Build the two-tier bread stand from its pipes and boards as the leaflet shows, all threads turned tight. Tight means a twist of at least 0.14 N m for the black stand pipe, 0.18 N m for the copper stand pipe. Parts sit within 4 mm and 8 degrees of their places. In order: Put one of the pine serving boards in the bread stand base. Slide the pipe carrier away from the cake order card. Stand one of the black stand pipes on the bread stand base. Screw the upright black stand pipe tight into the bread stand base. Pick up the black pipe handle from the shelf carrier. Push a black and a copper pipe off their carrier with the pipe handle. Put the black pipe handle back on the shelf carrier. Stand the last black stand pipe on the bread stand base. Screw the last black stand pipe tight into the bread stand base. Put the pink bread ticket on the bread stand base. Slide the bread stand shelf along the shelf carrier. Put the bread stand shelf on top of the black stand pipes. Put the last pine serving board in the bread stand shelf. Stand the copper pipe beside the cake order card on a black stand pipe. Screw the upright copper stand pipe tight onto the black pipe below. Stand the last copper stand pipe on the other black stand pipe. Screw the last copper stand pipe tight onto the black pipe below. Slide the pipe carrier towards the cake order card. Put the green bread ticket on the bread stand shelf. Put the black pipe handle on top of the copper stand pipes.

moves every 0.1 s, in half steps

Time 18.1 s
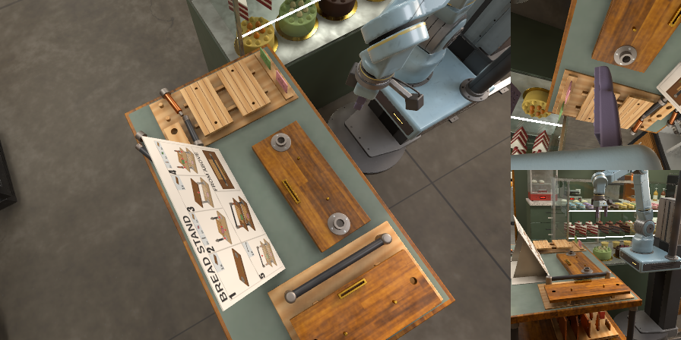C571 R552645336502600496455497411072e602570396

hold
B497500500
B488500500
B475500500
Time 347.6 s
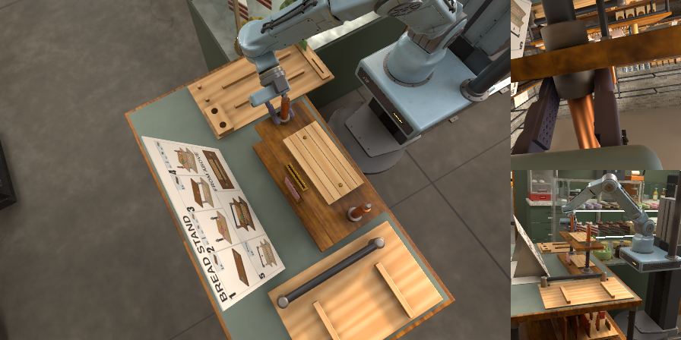C571 R515670342540549423589500546030e560598371

R500500500502506499500
R500500500502508499500
R500500500500508500500
R500500500500508500500
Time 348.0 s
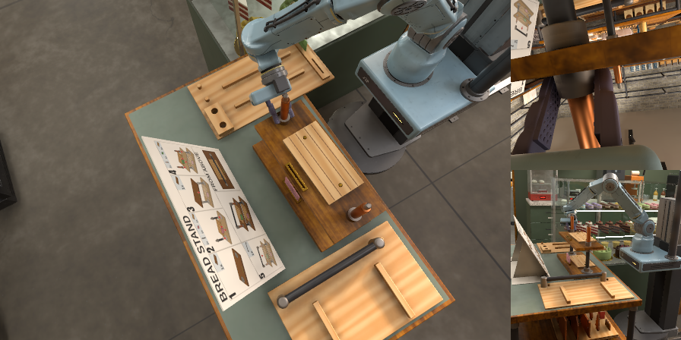C571 R514670342536550421591500541030e561597371

R500500500500506500490
R500500500500506500500
hold
R501500502500502500500
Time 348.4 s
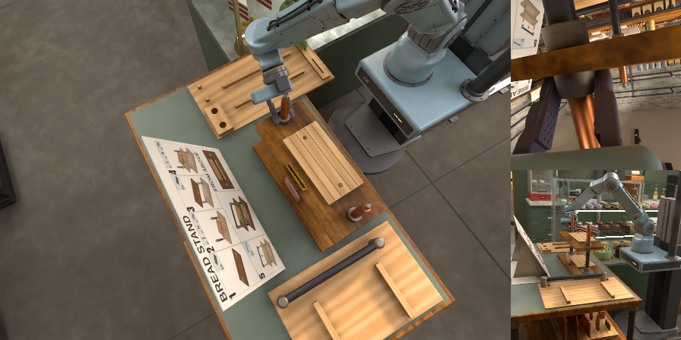C571 R514670342532550419593500537030e562596371

hold
R501500502502502499500
hold
hold
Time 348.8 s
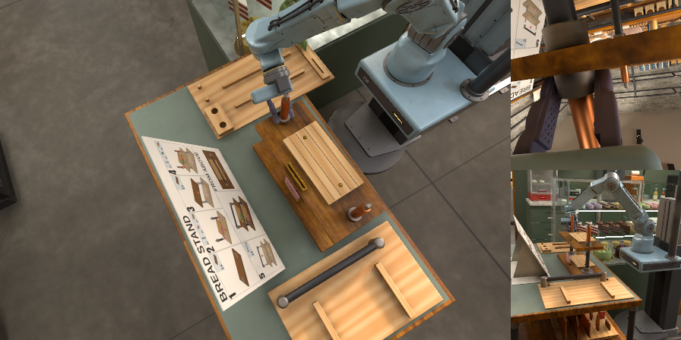C571 R514670342531550419593500536029e563596371

R501500502500500500512
hold
hold
hold
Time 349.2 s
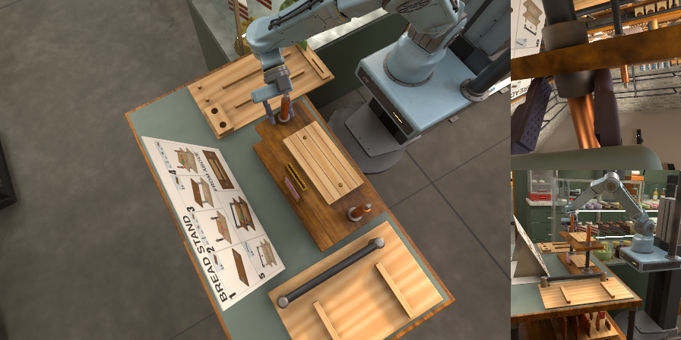C571 R515670342531550419593500535041e563596371

hold
R504500500
R508500503
hold
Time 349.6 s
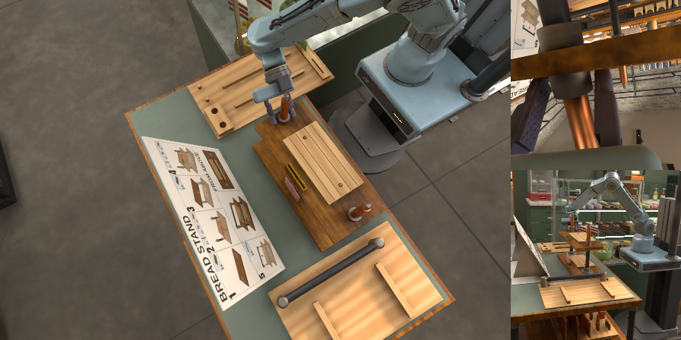C571 R516670343531550419593500536041e563595371

hold
hold
R497500497
R492500497499500498460
R495500498499500498460
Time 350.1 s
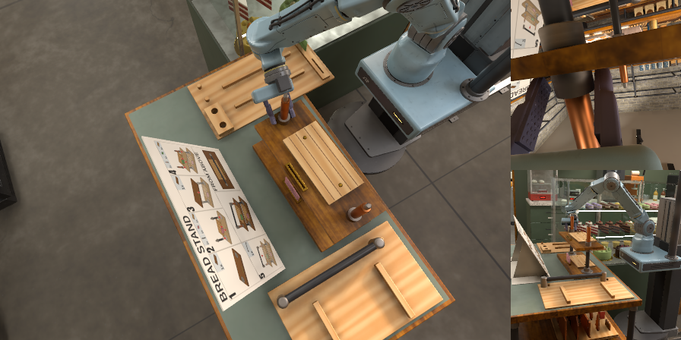C571 R515670342531550419593500536041e563596371

R498500501500500500460
R500500500501500502465
hold
hold
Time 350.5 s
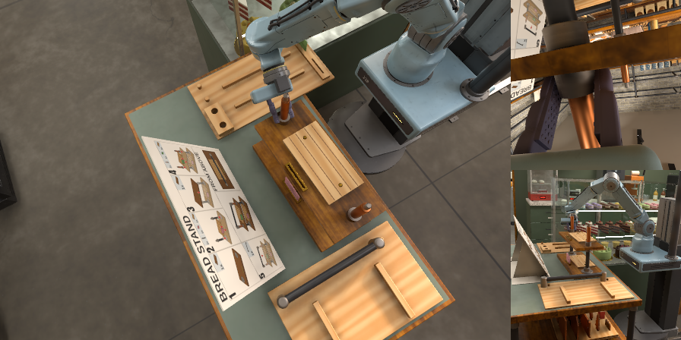C571 R514670342531550419594500535029e563596371

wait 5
R501500502500500500500
R502500499500502500500
R502500499500504500500
R500500500500504500500
R500500500500504500500e504502494
